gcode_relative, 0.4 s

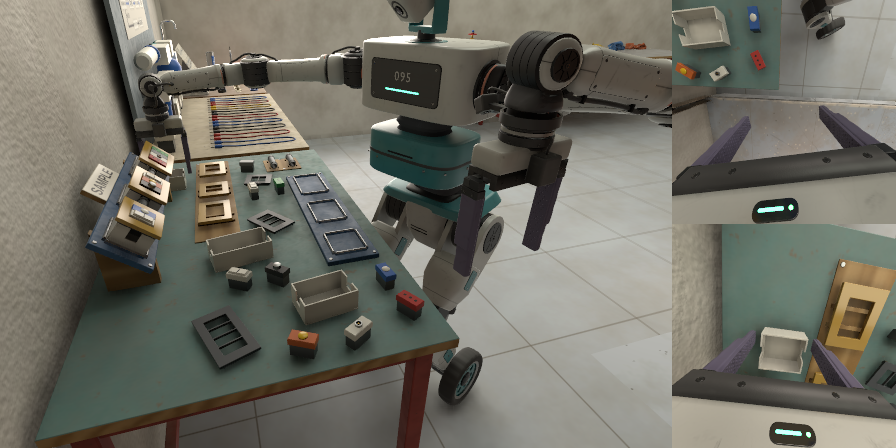R 517 -599 44, -1 0 -100, -91 42 1, 104. L 430 421 187, 0 0 -100, -97 26 0, 128. Base. Camera 934 620 508, -59 -64 -49, -73 68 -1

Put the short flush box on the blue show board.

T1 G91 G1 X-0.2 Y-0.3 Z-10.6
